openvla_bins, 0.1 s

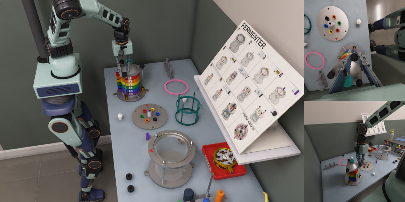R -149 -159 1466, 0 75 67, -96 19 -21, 25. Base. Camera 1065, 0 -75 -67

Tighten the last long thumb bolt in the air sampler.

128 128 128 128 162 159 0 128 128 128
